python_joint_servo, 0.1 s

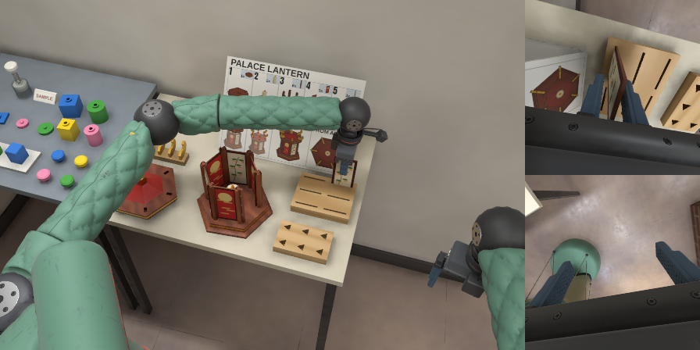R joints 15 113 6 118 120 -97 29, 509 -537 340, 0 0 -100, 0 -100 0, 110. L joints 96 8 -91 71 96 -91 -14, 875 -156 112, 0 0 -100, -98 -22 0, 24. Torso joints 467. Base. Camera -48 -439 1236, 54 33 -78, 50 -87 -2
right.servo_j([0.257, 1.969, 0.108, 2.067, 2.088, -1.695, 0.500])
right.gripper.move(0.110)
left.servo_j([1.676, 0.135, -1.596, 1.240, 1.667, -1.583, -0.249])
left.gripper.move(0.024)
torso.move(0.467)
base.move(0.000, 0.000, 0.000)

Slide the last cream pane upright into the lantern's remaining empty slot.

right.servo_j([0.256, 1.969, 0.109, 2.066, 2.088, -1.695, 0.499])
left.servo_j([1.676, 0.134, -1.596, 1.238, 1.667, -1.584, -0.250])
left.gripper.move(0.000)
